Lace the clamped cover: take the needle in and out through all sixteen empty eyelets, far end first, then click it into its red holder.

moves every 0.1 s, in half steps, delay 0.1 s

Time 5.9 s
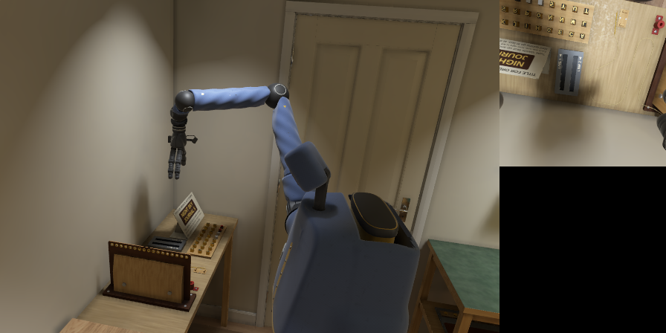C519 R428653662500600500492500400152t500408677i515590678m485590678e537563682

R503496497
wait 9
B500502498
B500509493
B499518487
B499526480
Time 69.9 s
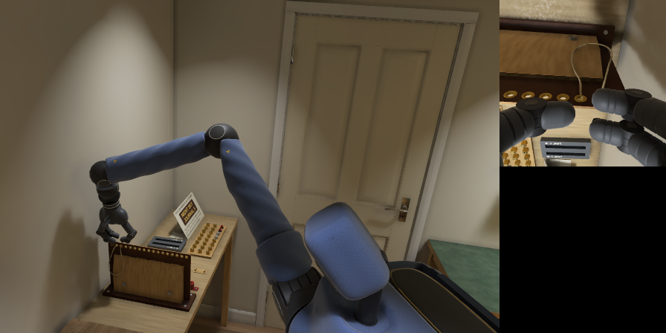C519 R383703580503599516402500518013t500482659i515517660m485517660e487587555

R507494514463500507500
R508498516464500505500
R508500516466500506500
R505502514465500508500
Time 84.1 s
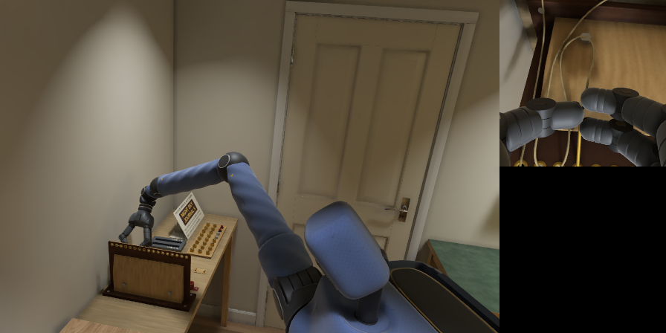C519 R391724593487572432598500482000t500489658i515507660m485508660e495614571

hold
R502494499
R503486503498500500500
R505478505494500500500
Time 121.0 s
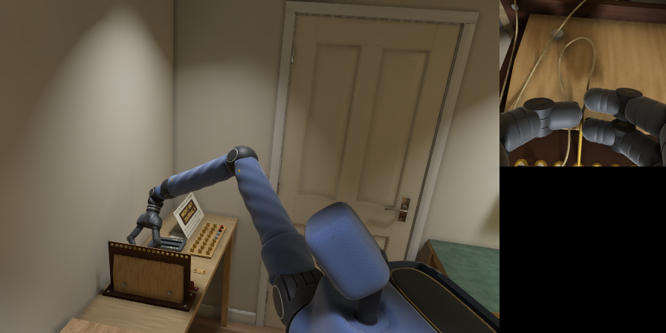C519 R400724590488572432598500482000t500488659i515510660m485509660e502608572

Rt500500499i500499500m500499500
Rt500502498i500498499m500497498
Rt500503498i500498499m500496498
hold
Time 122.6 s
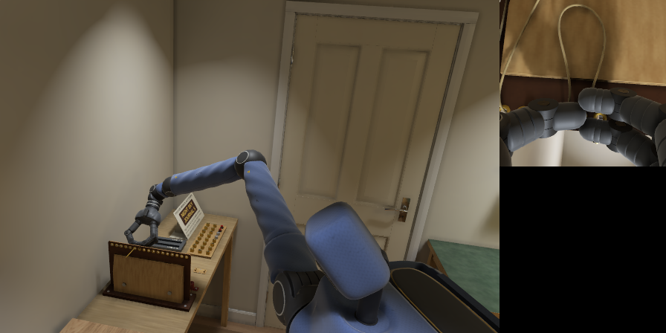C519 R399712583485559421598500482000t500491658i515505659m485508661e511612576

hold
R503496497
hold
hold
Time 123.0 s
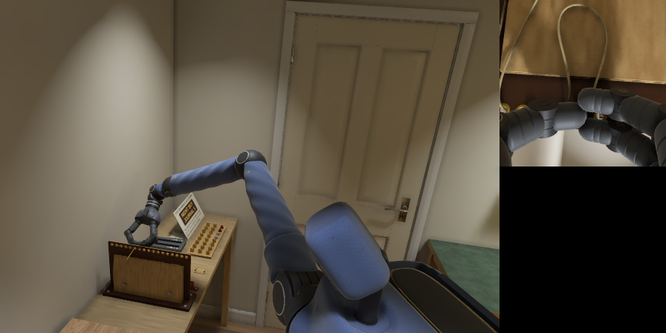C519 R399712583485559421598500482000t500491657i515505659m485507661e511612576

hold
hold
R503496497
hold
hold
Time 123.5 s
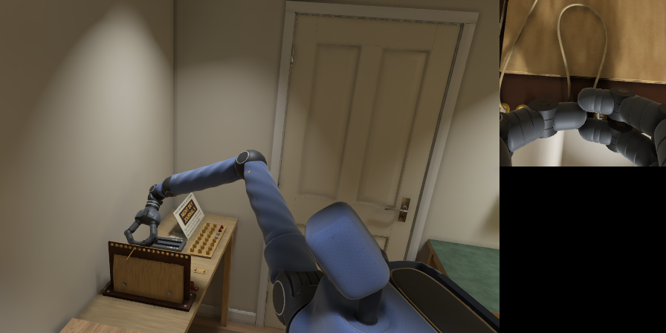C519 R399712583485559421598500482000t500492657i515505659m485507660e511612576

Rt500501499i500500499m500497498
Rt500496500i500505500m500502499
Rt500492501i500510501m500508499
Rt500491501i500511501m500510500
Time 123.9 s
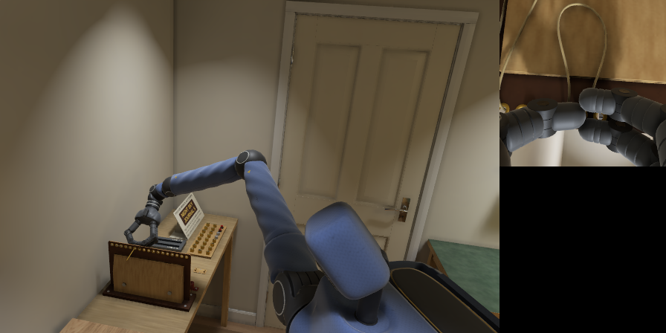C519 R399712582485559421598500482000t500488658i515509659m485509659e511612576

Ri500508501
hold
hold
hold
Rm500501500
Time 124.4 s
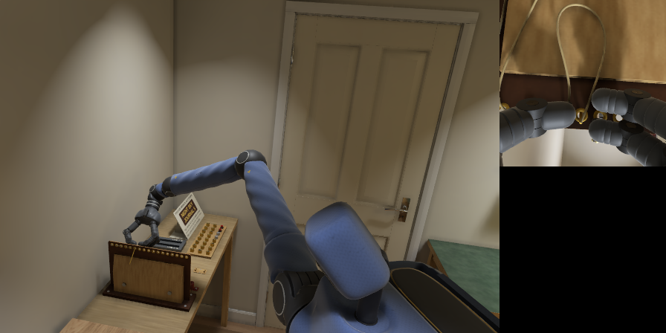C519 R399712582485559421598500482012t500482658i515517660m485517660e511612576

Rm500501501
R502492499504500499500
R502484499513500497500m500501501
R502476500524500496500
R503468503532500494500
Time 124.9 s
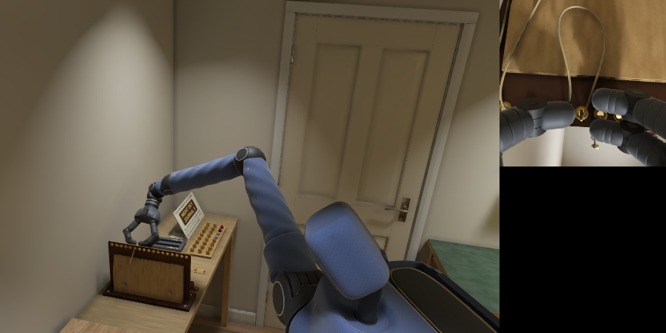C519 R399710583486566426598500482013t500482658i515517660m485518661e509604572

R502466500537500493500m500499499
R500468500539500493500
R500476498539500493500
R502482492537500493500
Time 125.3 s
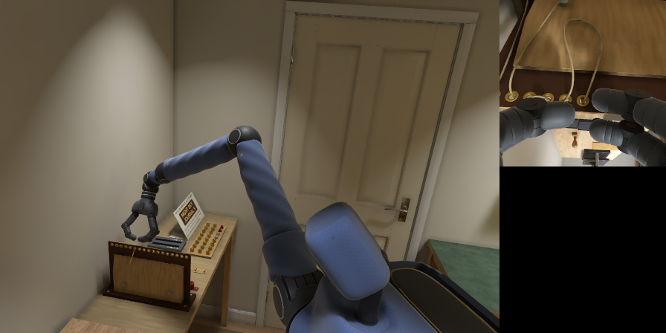C519 R399705584490584447598500482013t500482658i515517660m485517660e501582558

R501486486536500495500
R500486484538500495500
R500488484539500493500
R500488484537500493500
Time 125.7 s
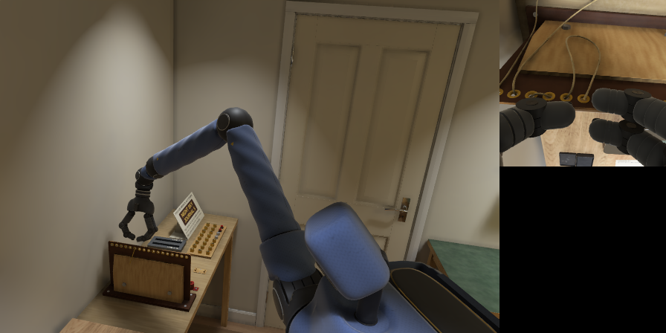C519 R399704582494596472598500482013t500482658i515517660m485517660e492564539

R498490483537500493500
R498490483537500493500e450466426
R498492483537500493500e458474438
R500496484539500493500e461482443
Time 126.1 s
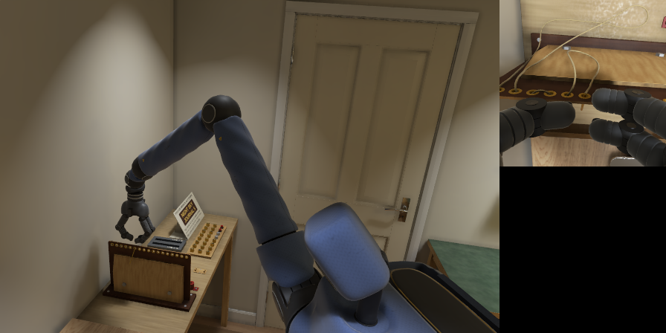C519 R398703579500600498598500482013t500482658i515517660m485517660e483554522

R500498482539500493500e458490446
R499500479537500493500e462500462
R499502479537500493500e466508481
R500504482537502493500e466516489
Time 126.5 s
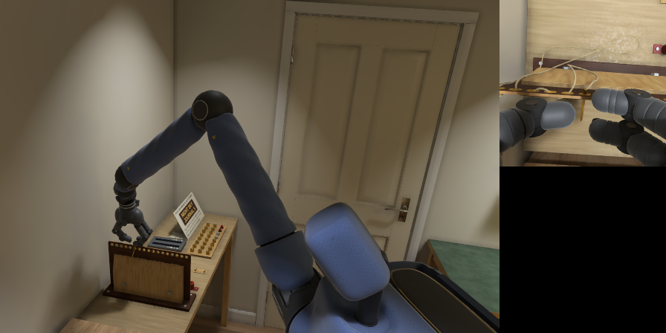C519 R398704576504597526598500482013t500482658i515517660m485517660e477552513

R500506482539502493500e455524489
R500512484539500493500e446532486
R501526486537500493500e430542483
R503540488537502493500e417554479
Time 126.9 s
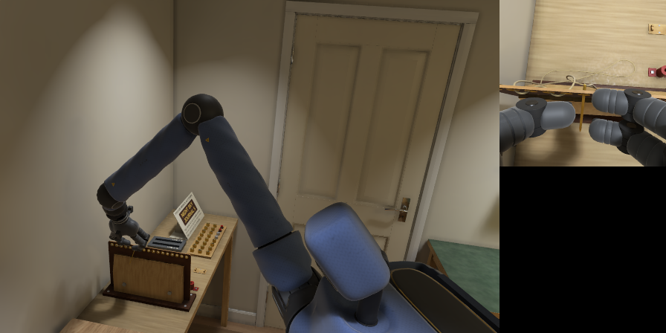C519 R397707574509585551598501482013t500482658i515517660m485517660e468556510

R504544491535500492500e418560484
R504538493530500495500e431562497
R505524495519500497500e451548504
R505508497509500498500e474528504
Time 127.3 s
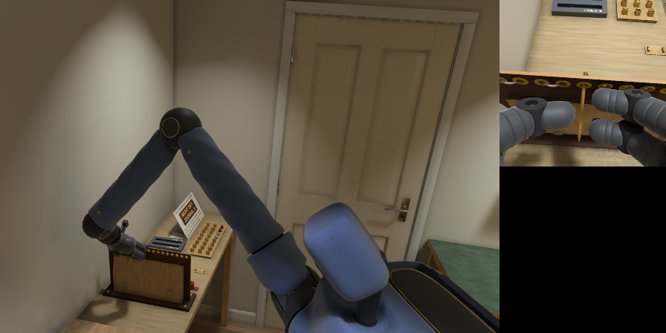C519 R398715573512573568598500482013t500482658i515517660m485517660e456566508

hold
hold
hold
hold
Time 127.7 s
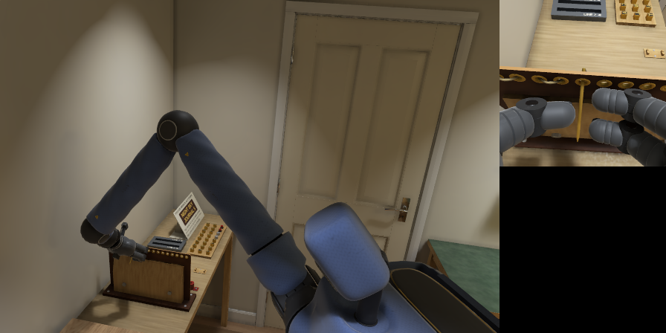C519 R398715573512572568598500482013t500482658i515517660m485517660e455566508

hold
R504498501
hold
R502496500
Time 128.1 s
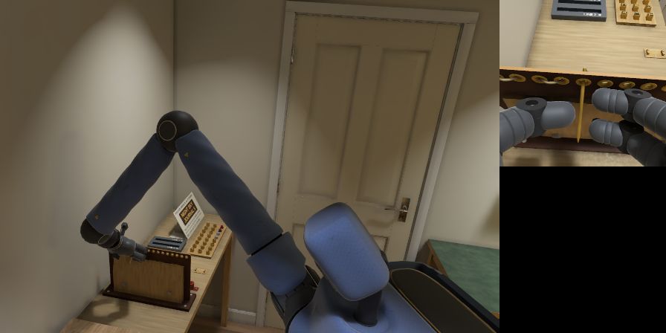C519 R398715573512572568598500482013t500482658i515517660m485517660e455567508

hold
hold
R504500501t500504500i500496500m500496500e496516517
R505504505i500495500e497522528
Rt500504500i500495500m500495500e497520522
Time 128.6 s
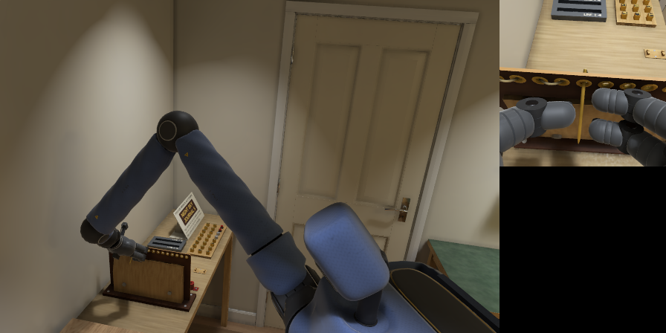C519 R398716574513572568598500482009t500484658i515515660m485515660e456568511

R502498500t500504500i500495500m500495500
Ri500496500m500495500
R502496499t500503500i500496500m500495500
Rt500504500i500496500
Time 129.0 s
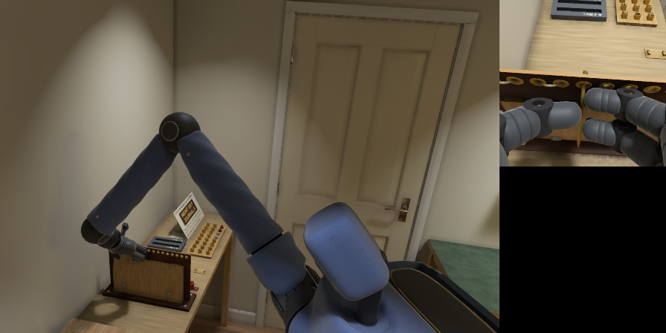C519 R398716574512572568598500482000t500488658i515510660m485509660e456568511

Rt500499500i500499500m500500501
Rt500502499i500498499m500498499
hold
R502496499496500501500i500497499e507510522
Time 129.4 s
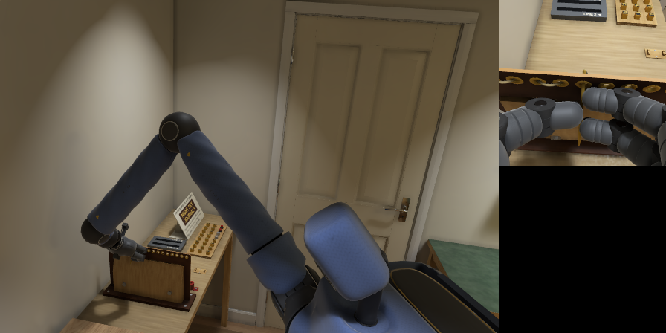C519 R398716574512572568598500482000t500489658i515509660m485508660e456568511

R501496496491500502500m500498499e522512543
R502500492487500503500t500502499m500498499e528516552
R500504484487500503500e526520554
R497510470491502504500e513530548
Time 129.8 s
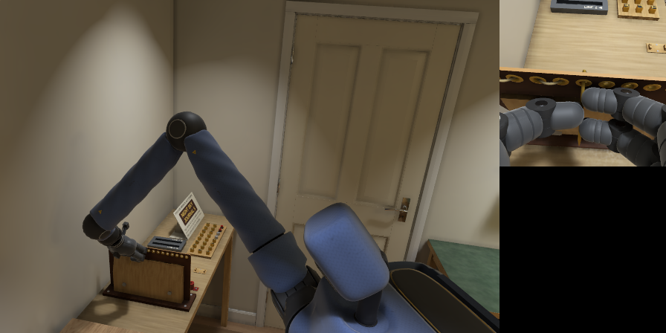C519 R398717573511577563598500482000t500489658i515508660m485508660e463570521

R494510457493504504500t500503499m500497499e508540551
R492492440488510507500t500503498i500498499e520532552
R491470428483516512500t500504498i500497499
R490450415477524517500i500497498m500496498
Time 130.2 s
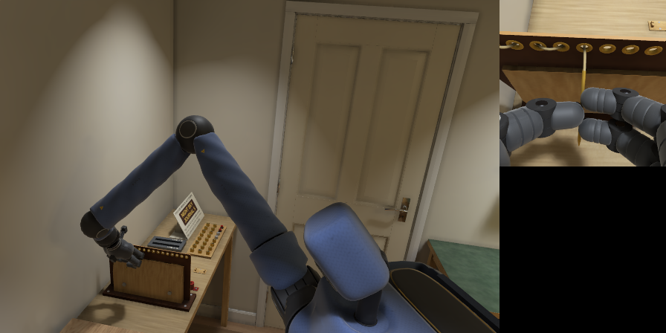C519 R396718565511581558598502478000t500489658i515507660m485507660e466574529

R490440409474532520500t500505497i500496498
R489446411472542520500t500506497m500495498
R490456417473550518500t500506496m500495497e516498512
R486464422474556514500t500507496i500495497m500494497
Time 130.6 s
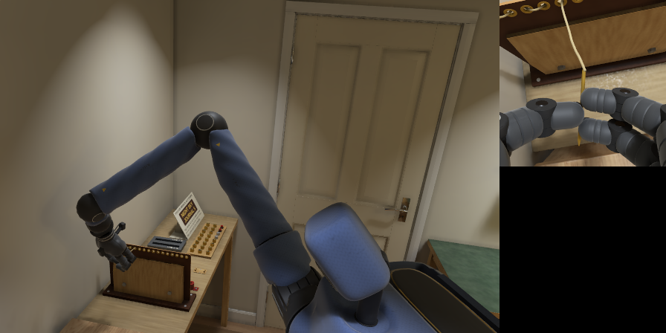C519 R393707544510592537587511451000t500490659i515507660m485507660e477570535

R487462420476562515500i500494497
R490466423476564515500
R492464424474562514500t500508495m500493496
R492466424474562514500e527516532
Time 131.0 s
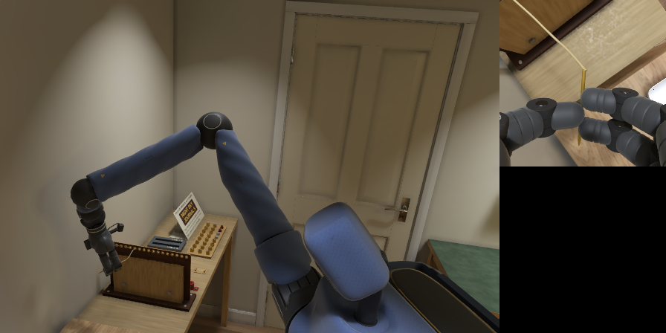C519 R390700526511598516555507417000t500490659i515507660m485507660e481574542

R492466424476562515500e531516532
R493468430478562515500e533536549
R497476446480564514500
R503490486489564510500
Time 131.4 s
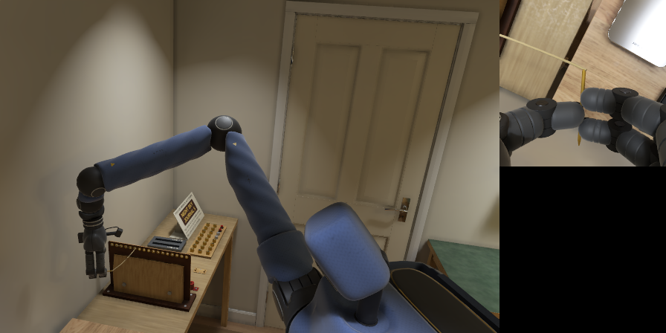C519 R388694512503600498517498402000t500490659i515507660m485507660e487577548

R513504524499566506500
R517512548503566503500e525520525
R520516561508568500500e519498507
R519516563511566499500e511502505
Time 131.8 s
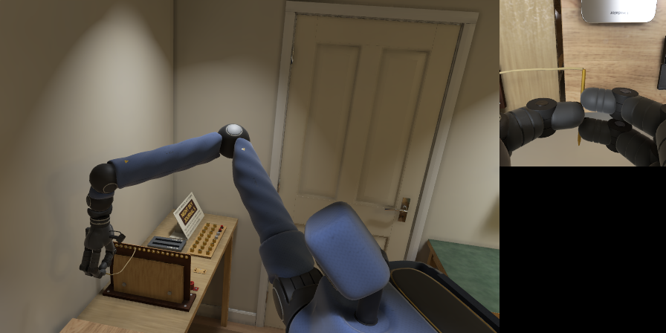C519 R390696517496600497463495407000t500490659i515507660m485507660e495584557

R521518565513566499500e505502503
R520518567513566499500e502494499
R520518567513568499500e498476483
R519520566511566499500e493484486
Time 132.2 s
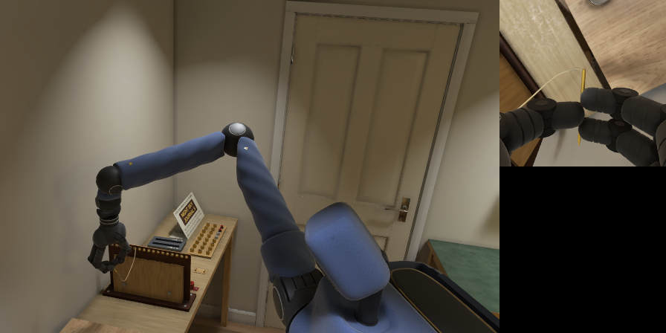C519 R394700532498600507422502437000t500490659i515507660m485507660e497581556

R519518564510562500500e492506500
R518520562510556502500e493512504
R518524560510550502500e489496493
R515524557509542504500e491500496
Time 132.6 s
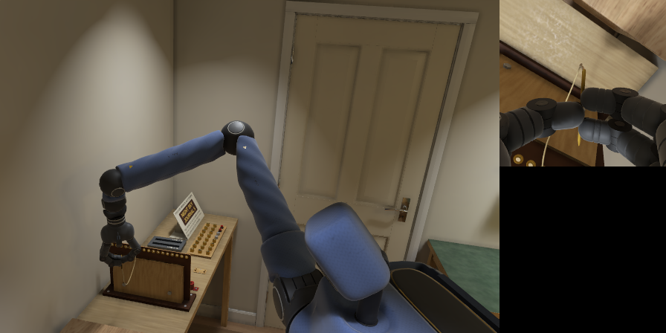C519 R397705545501599513404505473000t500490659i515507660m485507660e497582556

R513526555509538504500e495518511
R514528553509536506500e499532520
R514526553509534506500e500530518
R511520540507526504500
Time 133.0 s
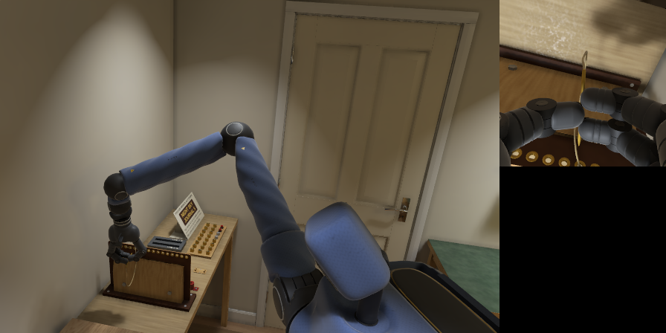C519 R399712559503598519400502507000t500490659i515507660m485507660e497585558

R508512525503516503500
R506502510501508502500m500494497
R504496501502502500500t500506496i500496498m500495498
R502496499
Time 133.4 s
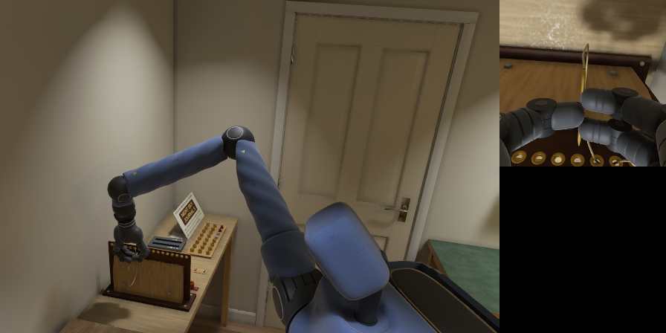C519 R400715565503598520402500518000t500490659i515507660m485507660e497587559

hold
R502496500t500507495i500495497m500494497
R505492505t500509494i500494496m500493496
R507490512502500500500
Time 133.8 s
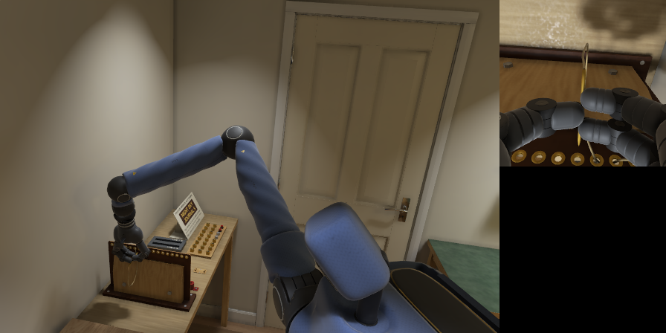C519 R400715565504598521402500518000t500490659i515507660m485507660e498586559

R506490518506500500500
R505494520511500499500
R506498516519500497500
R505502512530500495500
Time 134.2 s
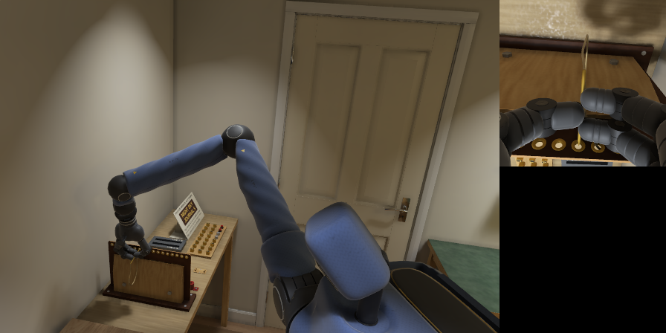C519 R401714569505596526402500518000t500490659i515507660m485507660e495584557

R503504505534500494500i500493496
R503504503537500493500
R505506505539500493500
R505508505539500493500t500510493m500492495e406490429
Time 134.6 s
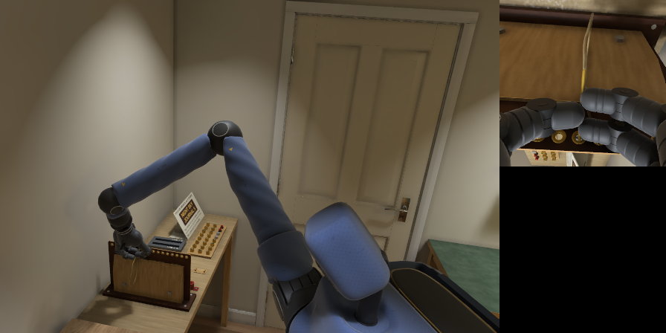C519 R402715572509586550402500518000t500490659i515507660m485507660e480579545

R505506505536500495500t500509495e404486414
R504506507530500495500t500510494i500492495e407488409
R505504505522500495500t500509495
R505502505515500498500t500510494i500491495
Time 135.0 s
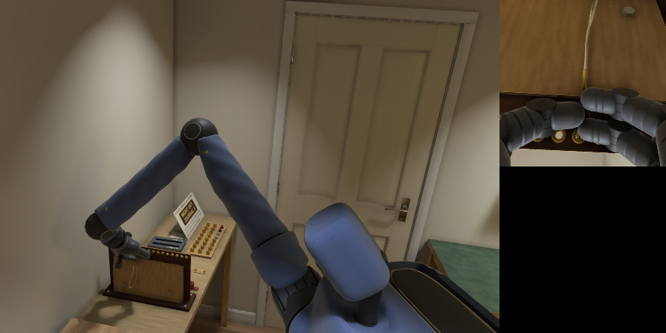C519 R402716573513571570402500518000t500490659i515507660m485507660e462576527

R504500507508500500500
Rt500508496i500494497m500493497
Rt500505497i500496498m500495497
Rt500503498i500497499m500497498
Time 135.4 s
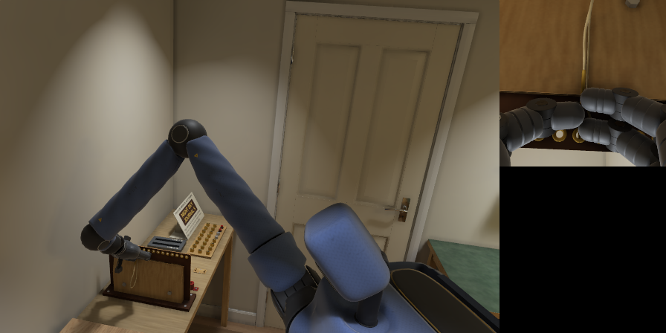C519 R402717573513567573402500518000t500490658i515507660m485507660e460576525

R503500505
hold
Rt500504499
Rt500502499i500500499m500500499
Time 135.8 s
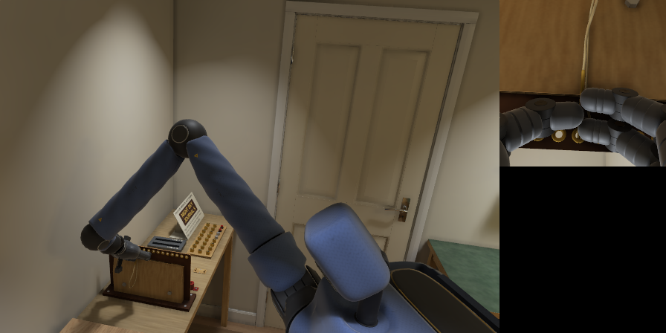C519 R402717573513567573402500518000t500489658i515507659m485507660e460576525

Rt500497500i500505500m500505500
Rt500493501i500509501m500509500
Rt500492501i500510501m500510500
Rt500494501
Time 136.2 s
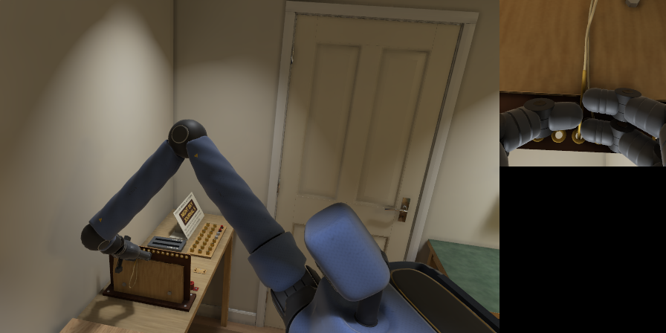C519 R402717574513567573402500518005t500485658i515513660m485512659e460577525

Rt500498500i500503500m500506502
hold
Rm500503502
Rm500503502
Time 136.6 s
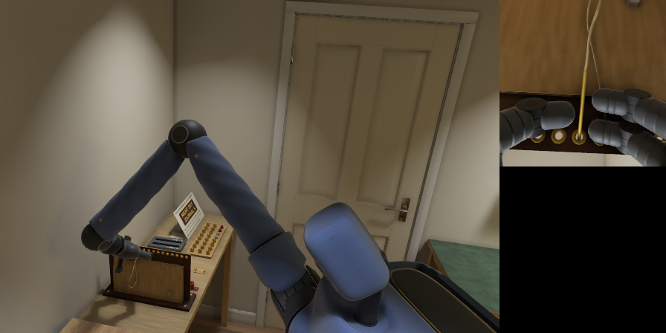C519 R402717574513567573402500518013t500481659i515517660m485517659e460576525

hold
R501502494498500500500
R501510486496500501500
R500518475493500502500m500500501
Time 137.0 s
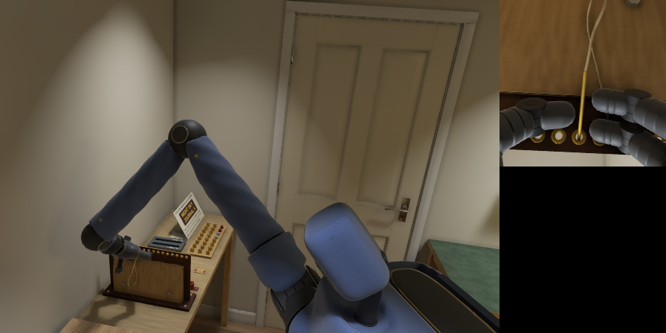C519 R402718573513567573402500518014t500481659i515517660m485519661e460577526

R498522468491500502500m500498499
R498520468
R498514475494500500500
R500508484
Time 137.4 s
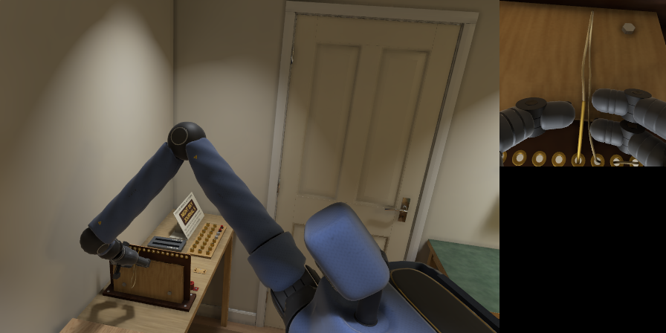C519 R401723567513570570402500518013t500481659i515517660m485517660e458579526

hold
hold
hold
hold
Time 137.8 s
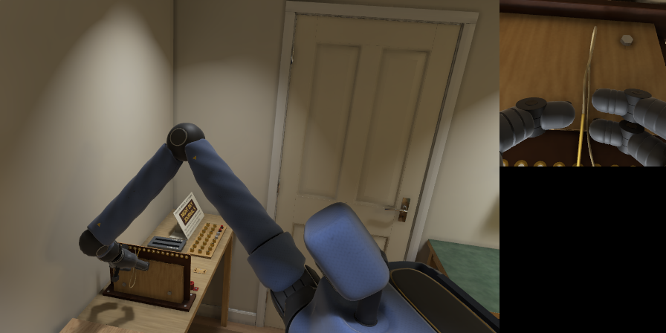C519 R401724566513572569402500518013t500481659i515517660m485517660e458579527

Rt500502500i500498500m500498500
Rt500505500i500495500m500495500
hold
Rt500504500i500495500m500495500
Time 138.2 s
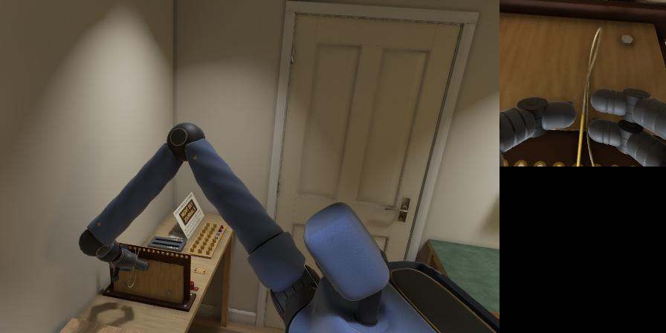C519 R401724566512572568402500518009t500483659i515515660m485515660e458579527

Rt500503500i500495500m500495500
Rt500503500i500495500m500495500
Rt500504500i500496500m500496500
Rt500501500i500501500m500499500
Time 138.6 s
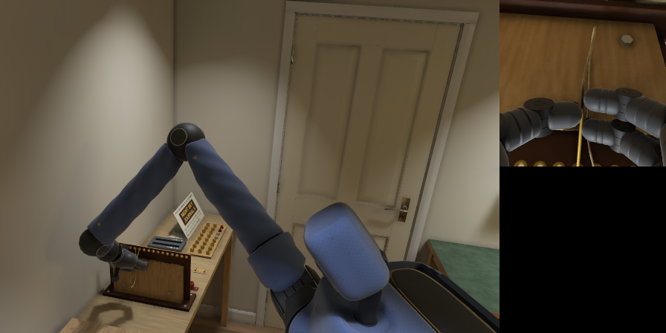C519 R401724566512572568402500518000t500488659i515509660m485509660e458579527

Rt500501499i500499500m500498499
R501488494502500500500t500503498i500497499m500496498
R501480488506500500500t500503498i500497499
R501470494509500498500e480494472
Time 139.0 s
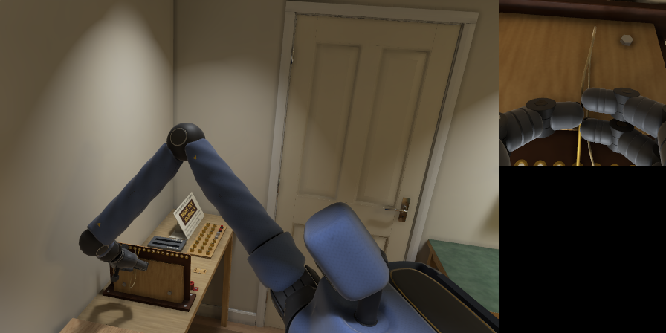C519 R401723566512571569402500518000t500490658i515507659m485508660e458578525

R504466507511502499500i500499499e483494475
R508464518513502499500
R508466525513500497500t500502499
R507470529513500497500i500499500
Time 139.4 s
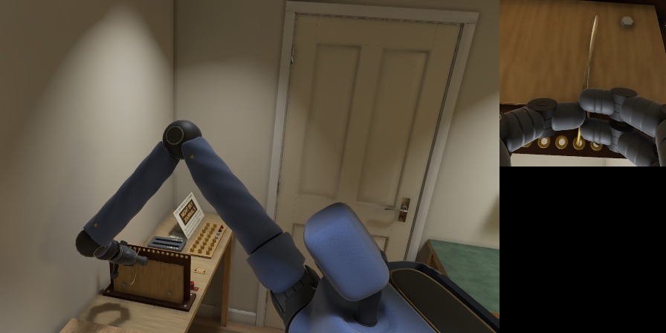C519 R401716568514565575402500518000t500491658i515506659m485508661e456575520

R509476529515500498500
R507482520
R503488511
R503492505502500500500m500496498
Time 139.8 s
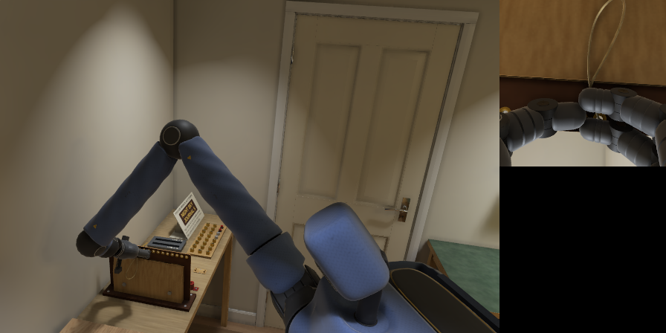C519 R402712574514559579402500518000t500491657i515506659m485508661e455575519

R504496501t500501500m500497499
Rt500500501i500500501m500498499
hold
hold
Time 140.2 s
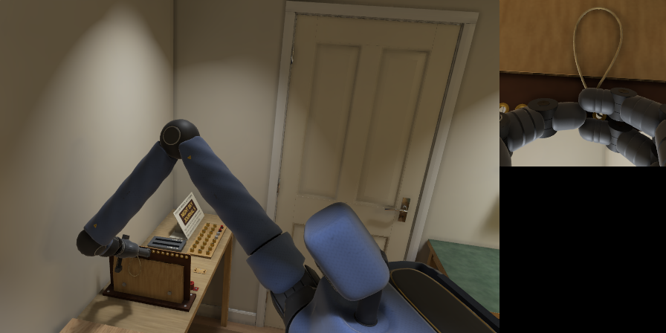C519 R402712574514559580402500518000t500491658i515506660m485507661e455575518

hold
Rt500501499i500499499m500498499
R505496497
hold
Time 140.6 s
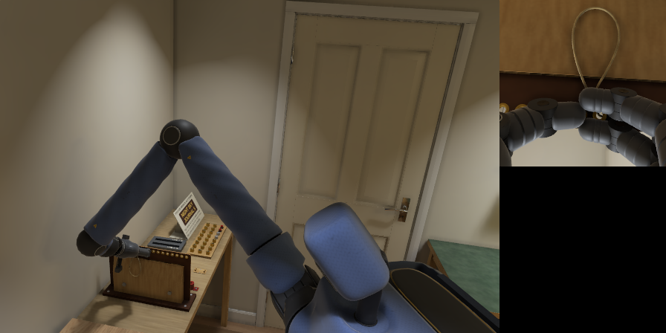C519 R402712574514559580402500518000t500491658i515506660m485507660e455575518

hold
hold
hold
Rt500499500i500502500m500500499
